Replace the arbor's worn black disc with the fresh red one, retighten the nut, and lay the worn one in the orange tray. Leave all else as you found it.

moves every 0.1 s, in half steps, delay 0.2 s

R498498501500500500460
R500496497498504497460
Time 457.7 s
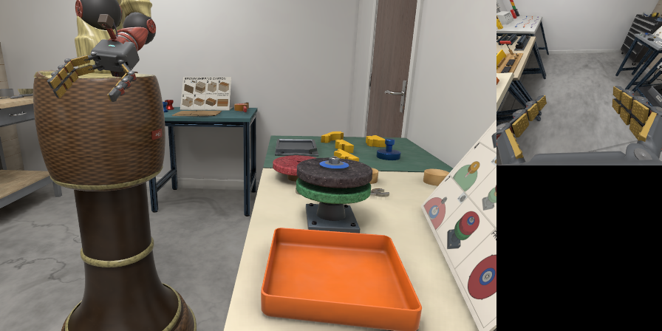C516 R410518446473555421404489525132e412378518

R502494493496508491460
R506492485492514486500
R510490480491522482500
R510490477489526478460
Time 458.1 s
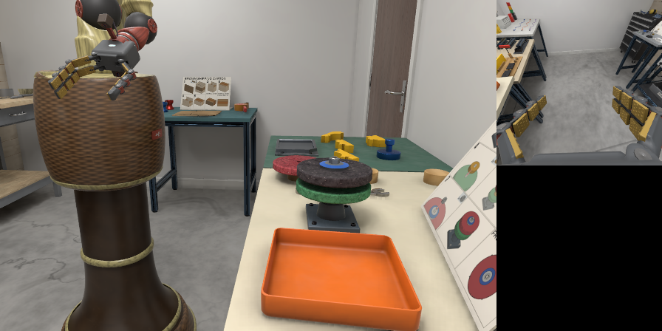C516 R410518445472555421405494530130e412379517

R514490475488526477460
R512490476488524477460
R512490476488524477460
R513490478488526477460
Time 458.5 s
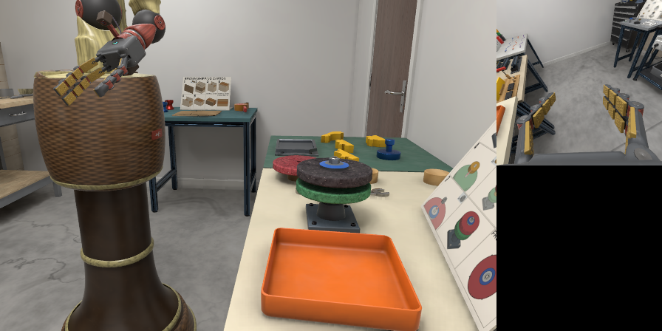C516 R414516439466553423413513547097e414380516

R514490479486526475460
R514492479486526475460
R514494479488526477465
R517494480488524477500
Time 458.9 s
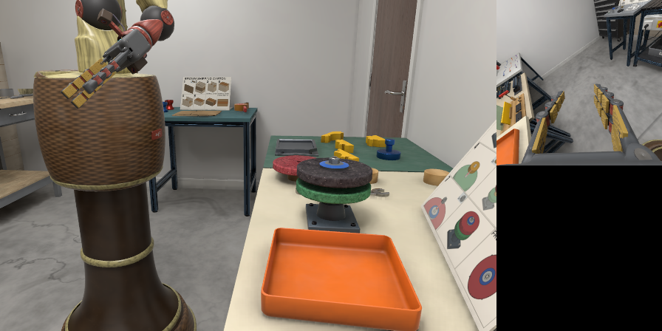C516 R417515434460553425428533561060e416381514

R518494481486524478500
R520496483485526476500
R520496483486526475500
R519498486488524477500
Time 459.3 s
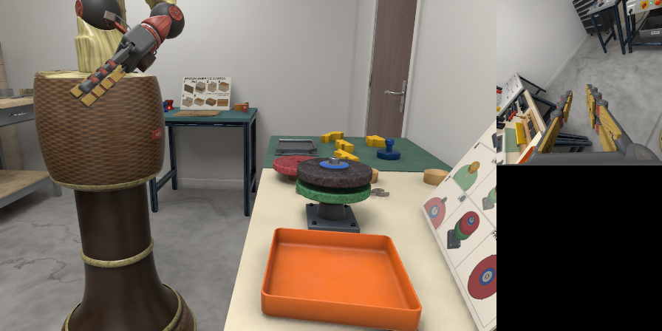C516 R421514429455553428449550570030e419383512

R519498486488524477500
R520498487486526475500
R522498486485526476500
R522500486486526478500
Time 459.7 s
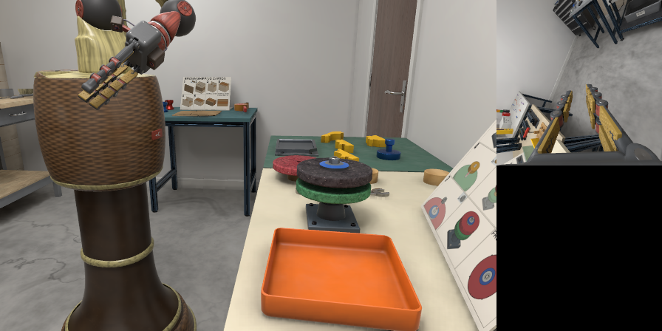C516 R427514425451556433477566572030e422386509

R523502488488526477500
R524500489488526477500
R524500489486526478500
R524502489485526476500
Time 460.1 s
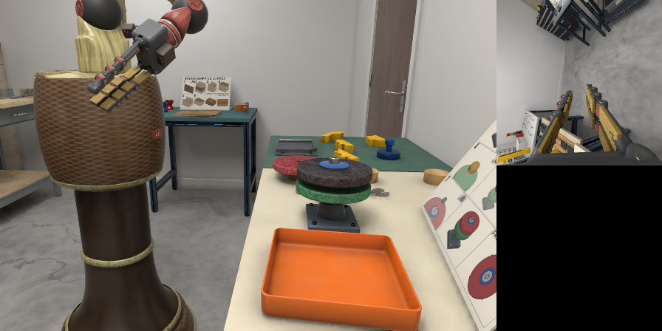C516 R432515421448558437500574568030e425388507

R526504491485526476500
R527502492488526477500
R528504494488526477500
R530504493486526478500
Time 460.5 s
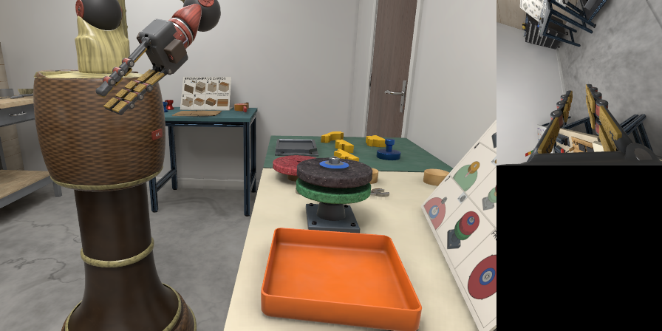C516 R438517419445561442527578557030e428391504

R530506493487526480500
R531506494489526478500
R532506496488528477500
R532506496488528477500
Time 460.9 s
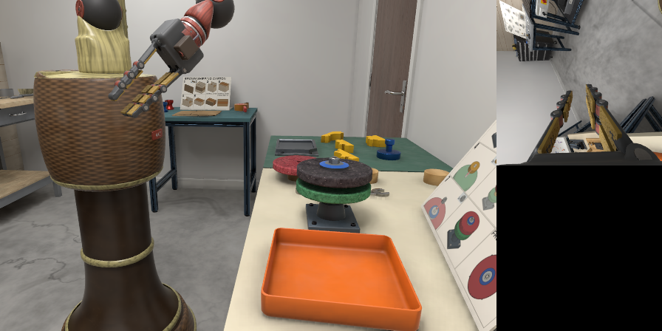C516 R445518417444565448550576541030e432395501

R534506495489528478500
R535506496487528480500
R536508498487528480500
R536508498489528478500
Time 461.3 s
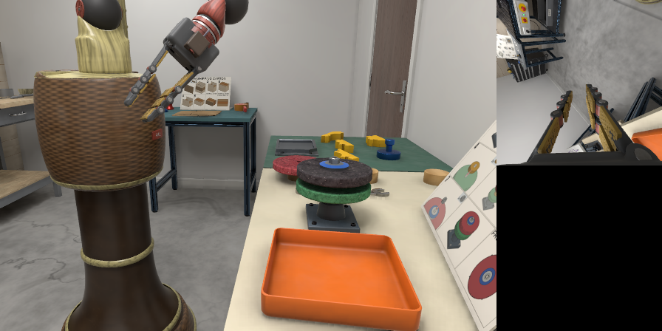C516 R452520415445570454569569522030e435398499

R538508497489528478500
R538508497489528478500
R539508498489528478500
R540506500489530478500
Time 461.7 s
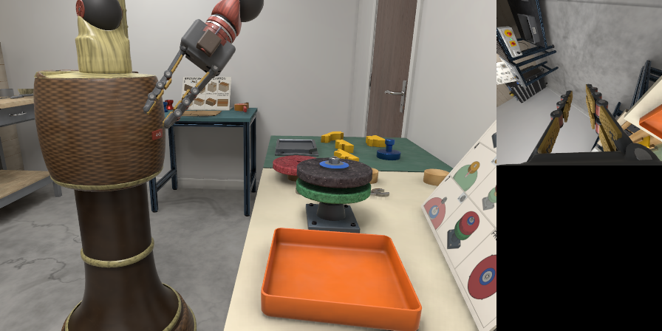C516 R461523414447574460581558499030e439402496

R541504502490530480500
R543504500492530479500
R543504500492530479500
R543502500492530479500
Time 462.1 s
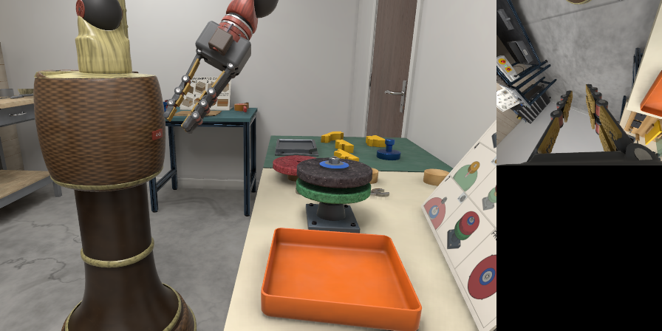C516 R471525414450580466586544476030e442406494

R546500501492530479500
R547498502493530480500
R548498504493530480500
R550498503493530480500
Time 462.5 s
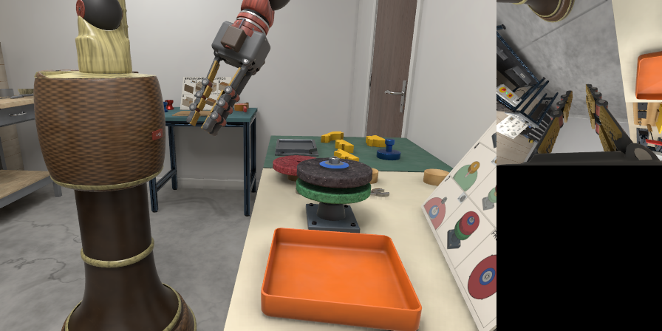C516 R481526413455585473584529453030e445409491

R550498503494532482500
R550498503496532481500
R551498504496532481500
R551498504496532481500
